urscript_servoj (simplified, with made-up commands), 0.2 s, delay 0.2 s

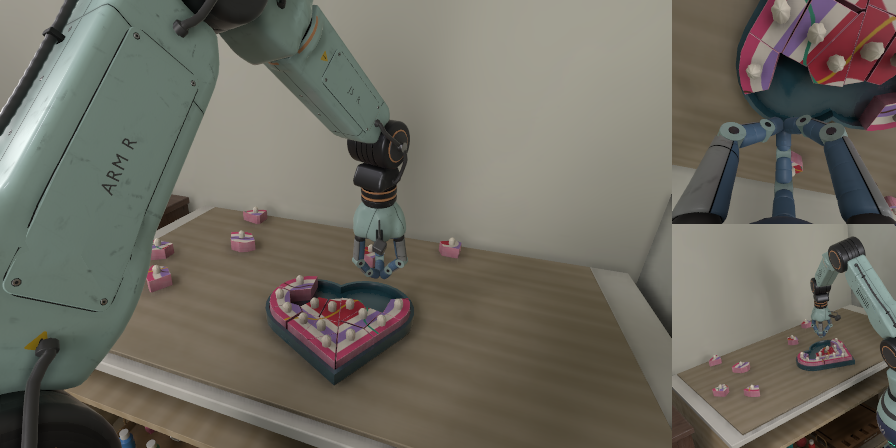R joints 85 32 96 16 44 -97, 28 -562 83, 1 -14 -99, 100 4 0, 0, tips 0 -9 144, 7 4 143, -7 3 143. Torso joints 163. Base. Camera -280 -14 452, 55 -73 -40, -79 -61 2
servoj([1.4888, 0.5647, 1.6711, 0.2748, 0.7624, -1.6975])
rq_move(254)
set_thumb([0.000, -0.009, 0.144])
set_index([0.007, 0.004, 0.143])
set_middle([-0.007, 0.003, 0.143])
set_torso([0.163])
set_base([0.000, 0.000, 0.0000])

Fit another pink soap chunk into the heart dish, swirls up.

servoj([1.4842, 0.6555, 1.5293, 0.2067, 0.6694, -1.0516])
rq_move(255)
set_thumb([0.000, -0.008, 0.145])
set_index([0.007, 0.004, 0.144])
set_middle([-0.007, 0.004, 0.144])
set_base([0.000, 0.000, 0.0003])
